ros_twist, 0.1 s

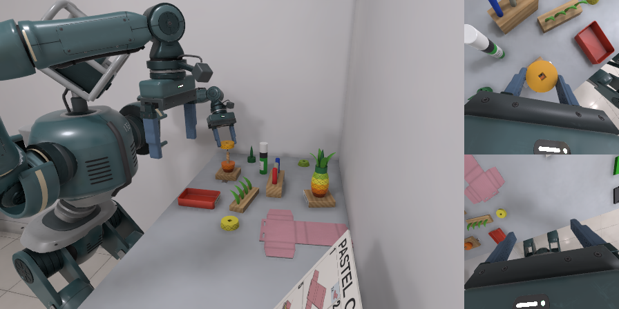R 403 -107 358, 0 0 -100, 0 -100 0, 110. L 230 491 148, 36 -31 -88, -66 -75 -1, 58. Base. Camera 730 -563 535, -39 85 -35, 92 40 -3

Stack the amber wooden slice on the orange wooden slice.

right_twist: {linear: {x: 0.000, y: 0.000, z: 0.000}, angular: {x: 0.00, y: 0.00, z: 0.00}}
right_gripper: {position: 0.110}
left_twist: {linear: {x: 0.003, y: 0.002, z: -0.063}, angular: {x: -0.05, y: 0.02, z: 0.07}}
left_gripper: {position: 0.048}
cmd_vel: {linear: {x: 0.000, y: 0.000}, angular: {z: 0.00}}
